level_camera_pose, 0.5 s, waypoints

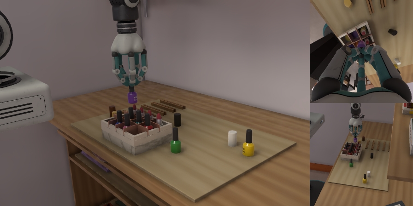R -85 224 955, 1 100 0, 76 0 -65, 10, tips 0 -13 146, 12 -4 145, 8 10 146, -8 11 145, -13 -4 145. Base. Camera 1270, -1 30 95, 100 5 0
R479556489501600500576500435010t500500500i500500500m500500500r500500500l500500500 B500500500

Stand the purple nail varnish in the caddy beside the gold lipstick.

R471557490500600500575500434000t500510494i489504493m491489491r507489492l512504493
